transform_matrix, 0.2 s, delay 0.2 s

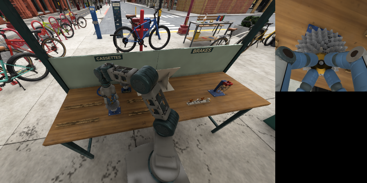R 517 253 156, 0 0 -100, -44 -90 0, 21, tips 0 -20 155, 20 0 156, 0 20 155, -20 0 155. Base. Head -12 45. Camera 19 146 719, 69 -15 -71, -21 -98 0
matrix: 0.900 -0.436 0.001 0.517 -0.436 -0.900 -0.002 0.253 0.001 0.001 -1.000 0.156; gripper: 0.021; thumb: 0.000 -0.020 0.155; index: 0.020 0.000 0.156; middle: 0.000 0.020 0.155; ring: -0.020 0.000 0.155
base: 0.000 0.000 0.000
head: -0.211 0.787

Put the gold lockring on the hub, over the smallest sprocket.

matrix: 0.902 -0.432 0.000 0.517 -0.432 -0.902 -0.002 0.253 0.001 0.002 -1.000 0.154; gripper: 0.047; thumb: 0.000 -0.032 0.158; index: 0.033 0.000 0.158; middle: 0.000 0.032 0.158; ring: -0.033 0.000 0.157
